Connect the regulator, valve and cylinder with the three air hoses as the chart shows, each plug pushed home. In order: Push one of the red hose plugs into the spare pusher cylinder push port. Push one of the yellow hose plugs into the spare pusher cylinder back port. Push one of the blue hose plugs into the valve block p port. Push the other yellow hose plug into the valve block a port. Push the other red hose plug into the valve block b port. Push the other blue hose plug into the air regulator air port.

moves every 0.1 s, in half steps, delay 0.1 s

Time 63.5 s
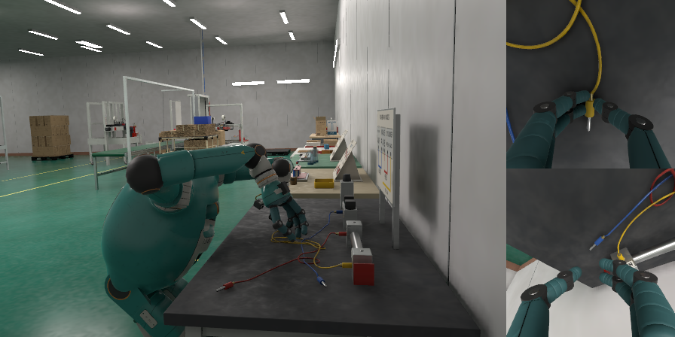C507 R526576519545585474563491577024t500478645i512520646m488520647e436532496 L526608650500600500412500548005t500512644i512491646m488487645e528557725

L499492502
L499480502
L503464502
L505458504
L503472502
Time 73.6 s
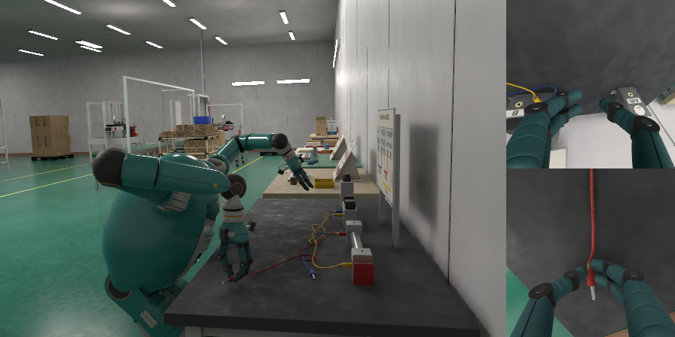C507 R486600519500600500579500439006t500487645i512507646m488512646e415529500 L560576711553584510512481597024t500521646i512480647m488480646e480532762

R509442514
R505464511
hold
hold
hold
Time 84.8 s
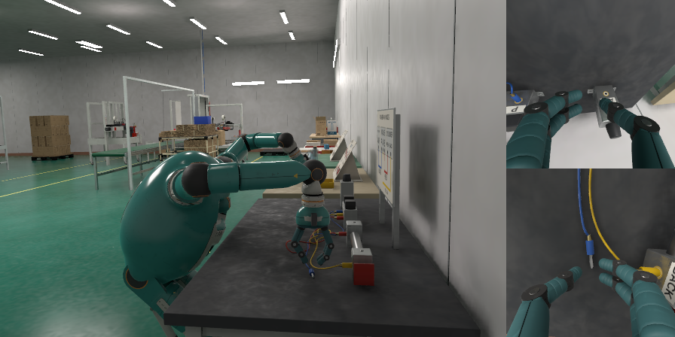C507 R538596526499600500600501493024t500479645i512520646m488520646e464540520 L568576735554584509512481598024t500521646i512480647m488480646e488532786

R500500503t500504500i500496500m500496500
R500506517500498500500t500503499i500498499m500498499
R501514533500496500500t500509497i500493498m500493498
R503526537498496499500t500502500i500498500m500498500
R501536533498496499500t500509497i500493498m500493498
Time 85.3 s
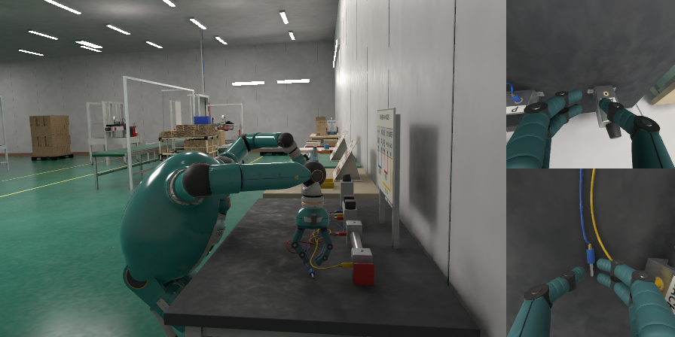C507 R538598531499600500600501495014t500484644i512516645m488516645e465540520 L568576735554584509512481598024t500521646i512480647m488480646e488532786

R500538520t500499501i500501501m500501501
R501536508t500506498i500495499m500495499
R500524503t500500503i500499502m500499502
R500512500t500501502i500498501m500498501
Rt500495502i500498501m500503501
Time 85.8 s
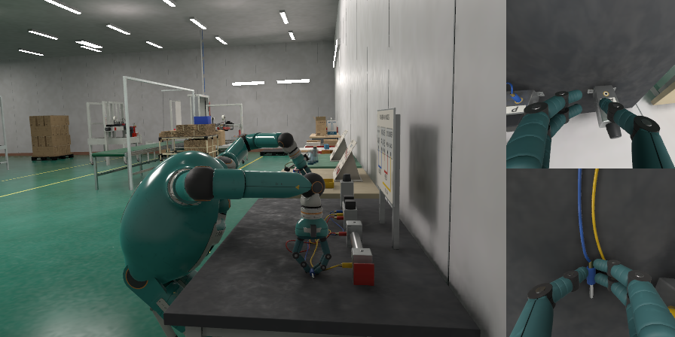C507 R539606535500600500600500497009t500487645i512512646m488514647e466543520 L568576735554584509512481598024t500521646i512480647m488480646e488532786

Ri500496500
Ri500495500
hold
Rt500505498i500498499m500497499
Rt500514495i500492496m500490497
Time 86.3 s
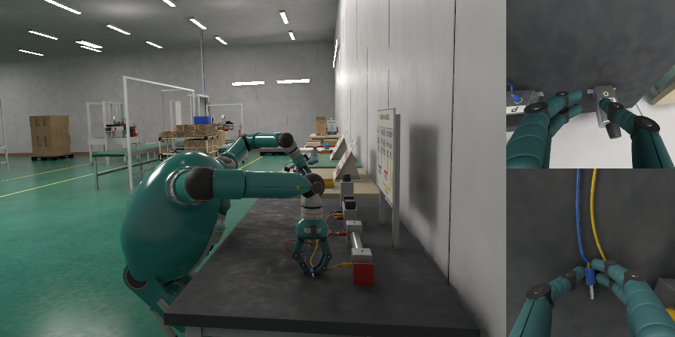C507 R539606535500600500600500497010t500484645i512509646m488515646e466543520 L568576735554584509512481598024t500521646i512480647m488480646e488532786

Rt500521490i500487493m500485494
Rt500520490i500486493m500485494
hold
R498502499t500518491
R498494499
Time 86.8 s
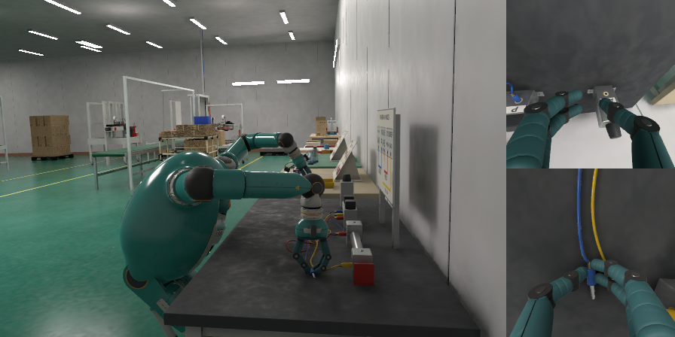C507 R539606535500600500600500497006t500488644i512508646m488513646e466543520 L568576735554584509512481598024t500521646i512480647m488480646e488532786

R497480500
R492458504
R483444510
R465442521
R447444528
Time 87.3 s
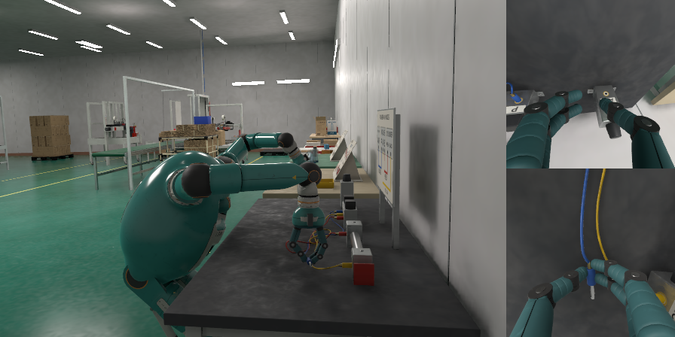C507 R536597537500600500600500496005t500488644i512508646m488513646e464540519 L568576735554584509512481598024t500521646i512480647m488480646e488532786

R440454538
R443466540
R466482527
R489494509
hold
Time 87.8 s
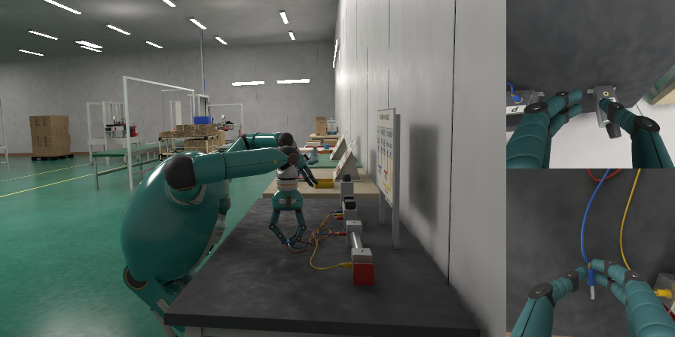C507 R523588545500600500600500497005t500488644i512508646m488513646e453535519 L568576735554584509512481598024t500521646i512480647m488480646e488532786

hold
hold
hold
B500501501
B500504501
B500508502
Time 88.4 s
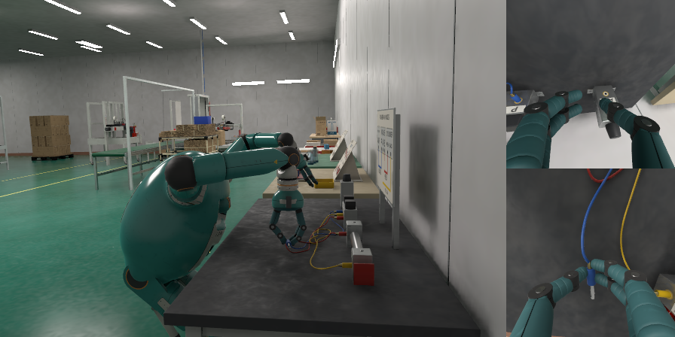C507 R523588545500600500600500497005t500488644i512508646m488513646e454535520 L568576736554584510511481598024t500521646i512480647m488480646e488532787

B500511504
B501514505
B501516505
B500519506
B500522508
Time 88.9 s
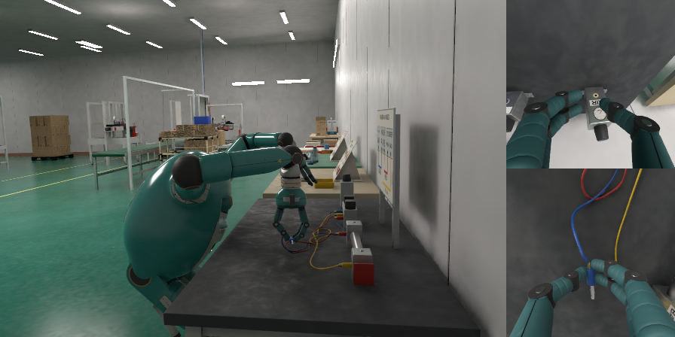C507 R527588554499600500600501498005t500488644i512508646m488513646e457535526 L569576745554584510510481598024t500521646i512480647m488480646e488532793

B501525509
B501527509
B501529509
B500531510
B500533511
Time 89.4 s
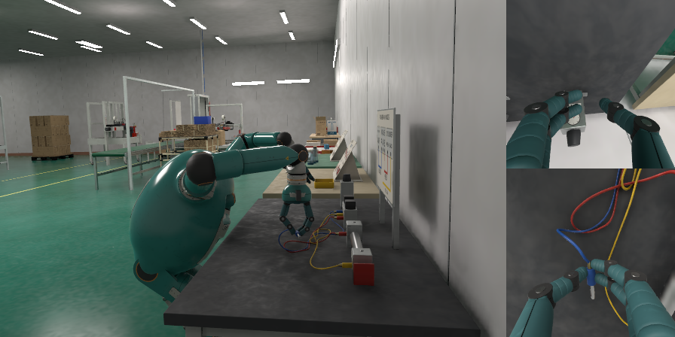C507 R533588574499600500600501502005t500488644i512508646m488513646e465535544 L568576766553584513506481598024t500521646i512480647m488480646e485532813

B501534512
B501536512
B501537513
B501538513
B500538513
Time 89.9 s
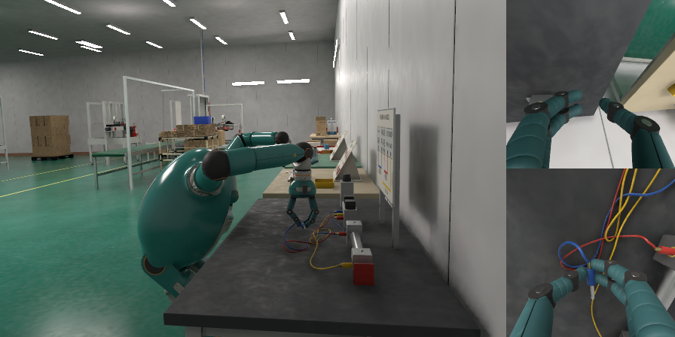C507 R541588599500600500600500507005t500488644i512508646m488513646e474535566 L566576793553584515501481598024t500521646i512480647m488480646e481532835

B500538513
B501539513
B501539513
B501538513
B501537513
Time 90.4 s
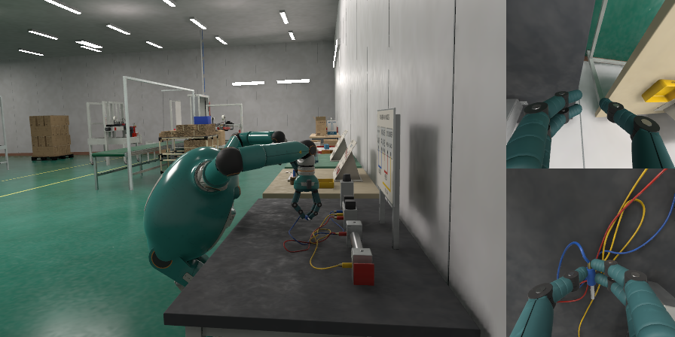C507 R547588626499600500599501512005t500488644i512508646m488513646e482535589 L562576820552584518497482598024t500521646i512480647m488480646e475532858

B501537512
B500536512
B500534512
B501532511
B501531510
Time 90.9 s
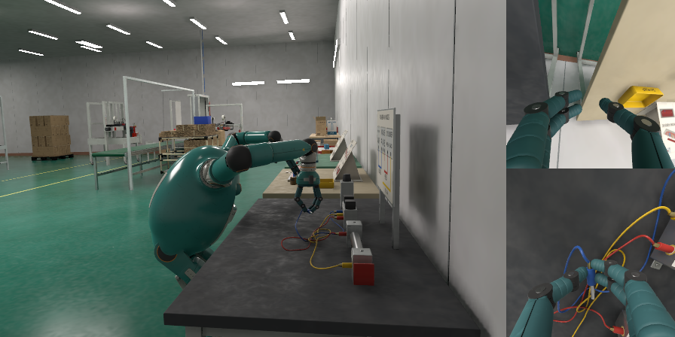C507 R551588648500600500599500516005t500488644i512508646m488513646e488535607 L558576843551584520492482598024t500521646i512480647m488480646e471532875

B501529509
B501527509
B500524508
B500521507
B500518506
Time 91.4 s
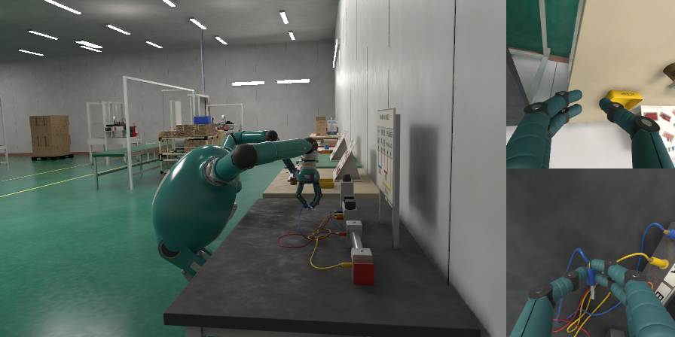C507 R554588668500600500598500520005t500488644i512508646m488513646e493535627 L554576863550584522489482598024t500521646i512480647m488480646e465532894

B501516506
B501514505
B500510504
B500507502
B500504501
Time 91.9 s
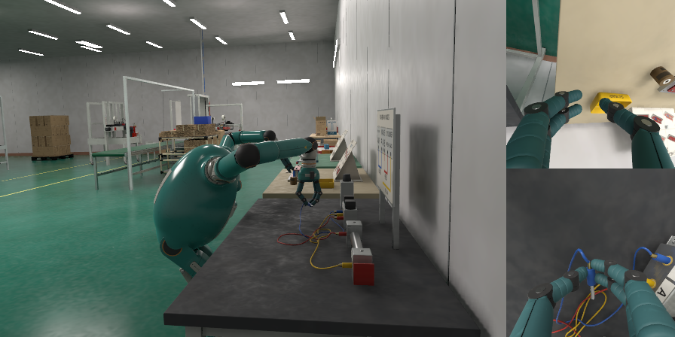C507 R555588677500600500598500521005t500488644i512508646m488513646e494535634 L552576872550584522487482597024t500521646i512480647m488480646e462532902

hold
hold
hold
R504498528499492494500
R508498560498482486500
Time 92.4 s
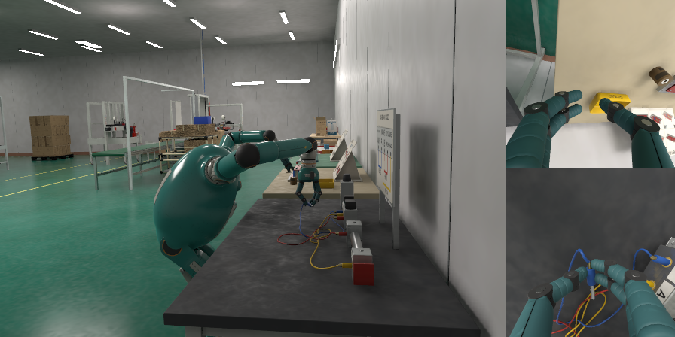C507 R555588677500600500598500522005t500488644i512508646m488513646e494535635 L552576872550584523487481597024t500521646i512480647m488480646e462532902

R509498583494472474500
R507498596493462462500
R506500604494456464500
R507502606496452472500
R510504609495448479500e568514535
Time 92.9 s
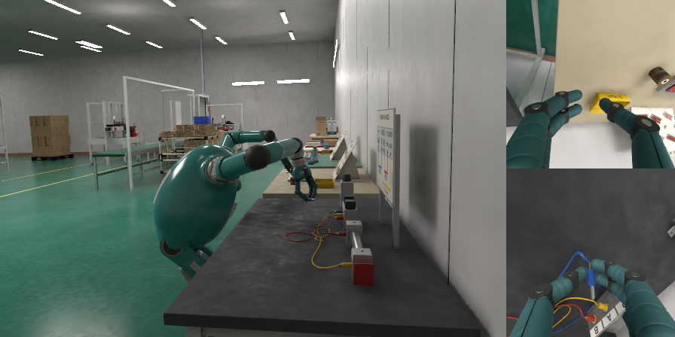C507 R558588705530595500578476557005t500488644i512508646m488513646e507538640 L552576872550584523487481597024t500521646i512480647m488480646e462532902

R514506609496446485500
R518508607496446482500
R522512605494448481500
R527514602493452492500
R537514596490456507500
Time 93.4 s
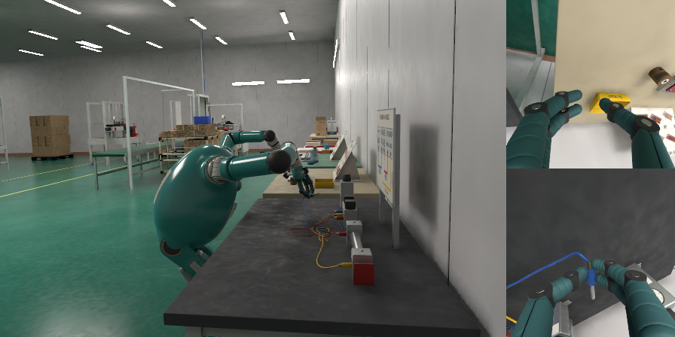C507 R564590735540591511537473589005t500488644i512508646m488513646e528545655 L552576872550584523487481597024t500521646i512480647m488480646e462532902

R542516578485466524500
R545518557483476537500e557504588
R550518544485482541500
R555520533485486538500
R553522519488492526500
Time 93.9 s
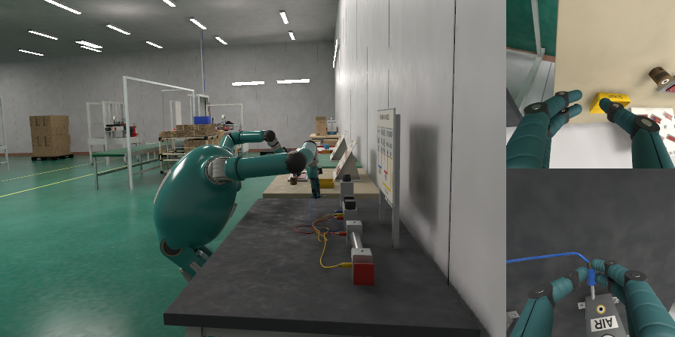C507 R576595751507600503520496598005t500488644i512508646m488513646e543548681 L552576872550584523487481597024t500521646i512480647m488480646e462532902

R545522506494498515500
R527512500
R508504499
hold
hold
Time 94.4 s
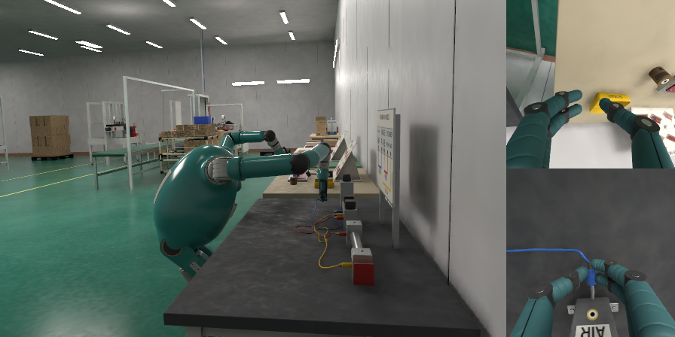C507 R582598752500600500519500598005t500488644i512508646m488513646e545549687 L552576872550584523487481597024t500521646i512480647m488480646e462532902

R511498495
R520498493500502500500
R523496492
R522496494
R521498495
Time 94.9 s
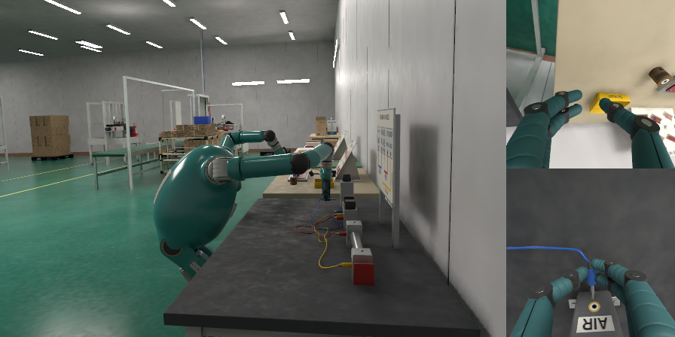C507 R587597750500600500520500598005t500488644i512508646m488513646e546549688 L552576872550584523487481597024t500521646i512480647m488480646e462532902

R520500497
R520502497
R522502496
R525502496
R526502494
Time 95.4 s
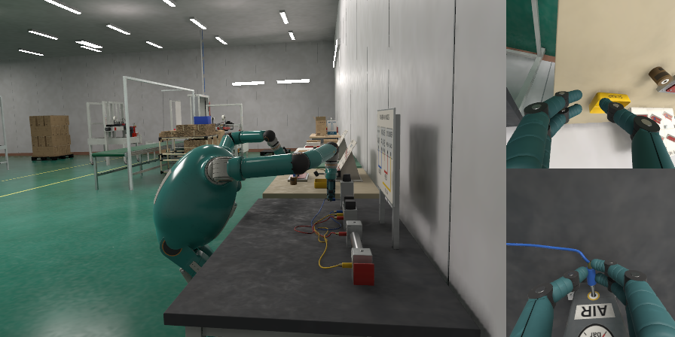C507 R592597749500600500520500598005t500488644i512508646m488513646e546550690 L552576872550584523487481597024t500521646i512480647m488480646e462532902

R528502496
R532502494500502497500
R533502492
R537502490
R531502491
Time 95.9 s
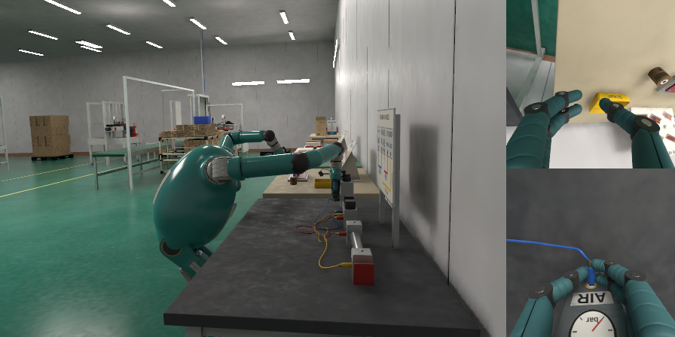C507 R598597749500600500520500598005t500488644i512508646m488512646e547550695 L551576872550584523487481597024t500521646i512480647m488480646e462532902

R529502491
hold
R523502492
R506502495
R492500497e499494492
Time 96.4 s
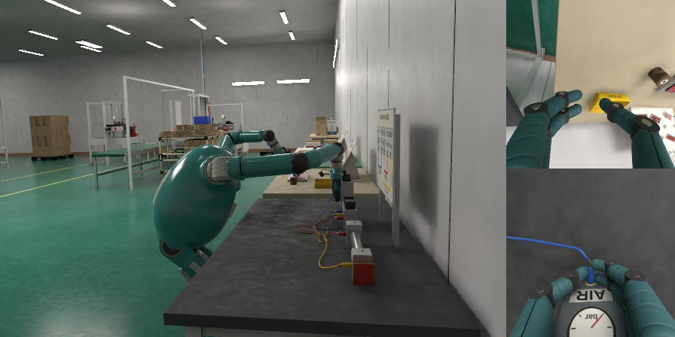C507 R598597749502600500518500598005t500488644i512508646m488512646e547550695 L551576872550584522487482597024t500521646i512480647m488480646e462532902

R490500497e498492493
R491500499
hold
R493502500
hold
R494502501t500511495i500492496m500491496
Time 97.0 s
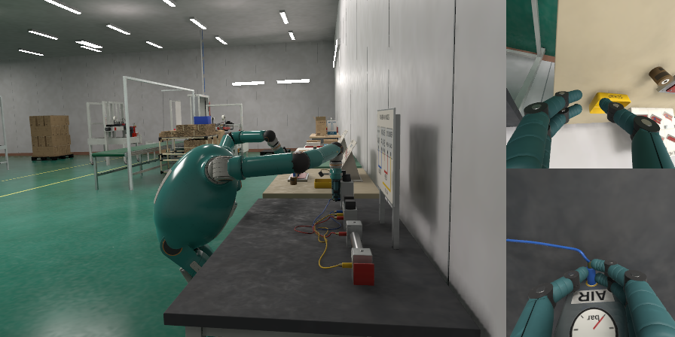C507 R598597748502600500520500598005t500488644i512508646m488513646e547549693 L552576872550584523487481597024t500521646i512480647m488480646e462532902

R496502499t500500499i500503499m500500499
Rt500492502i500511501m500507501
Rt500490502i500512501m500507501
Rt500490502m500507501
R497498500t500495500i500504500m500503500
R489482502501500498500t500499500i500501500
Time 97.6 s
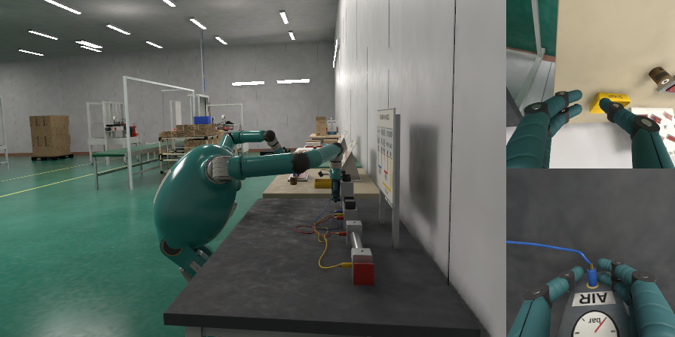C507 R597598748501600500521500598024t500479646i512520646m488520647e547549693 L552576872550584522487481597024t500521646i512480647m488480646e462532902

R479464502504500495500t500497500i500504500m500504500
R466448500509500481500t500489500i500512500m500512500
R455442497512500467500m500511500
R448442494514502461500
R444448492515502459500
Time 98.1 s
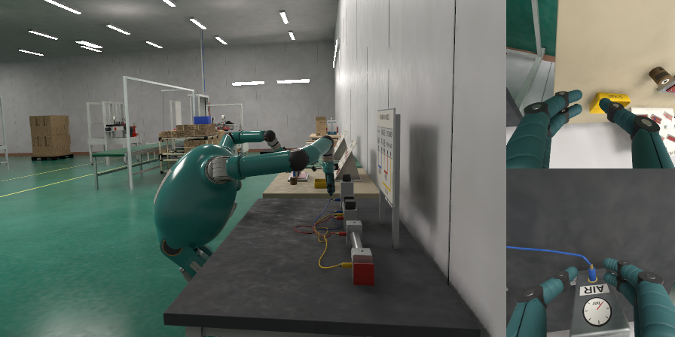C507 R589586748519598507520489597044t500469646i512530646m488530647e542544678 L552576872550584522487482597024t500521646i512480647m488480646e462532902

R440458491517500460500
R437464491515498462500e456480431
R443476493511498471500
R456488495507500483500
R477496498503500492500
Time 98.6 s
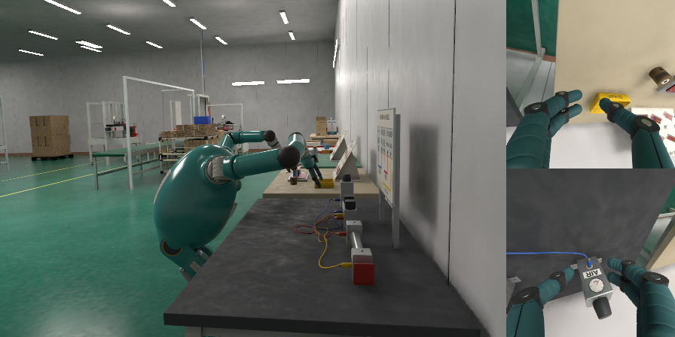C507 R575576746549585519513472595047t500467645i512532646m488532647e533540663 L552576872550584522487481597024t500521646i512480647m488480646e462532902

hold
hold
R500500500
hold
hold
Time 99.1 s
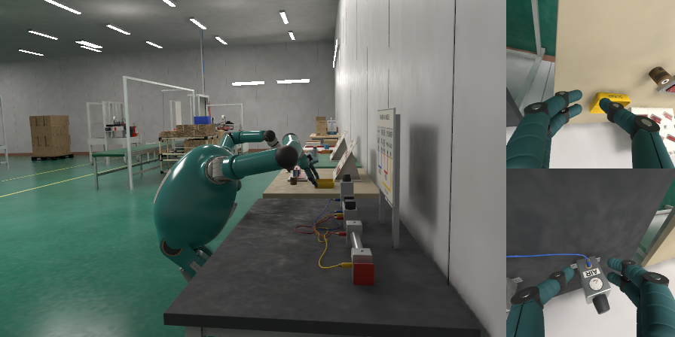C507 R572576746552583520512470595048t500467645i512532646m488532647e532540661 L552576872550584523487481597024t500521646i512480647m488480646e462532902

hold
hold
hold
hold
hold
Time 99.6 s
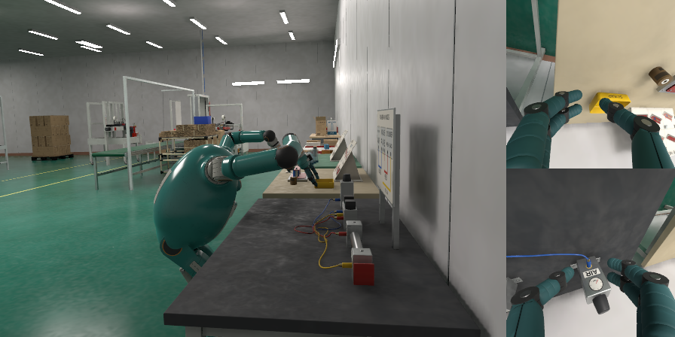C507 R572576746552583520512470595048t500467645i512532646m488532647e532540661 L552576872550584523487481597024t500521646i512480647m488480646e462532902

done
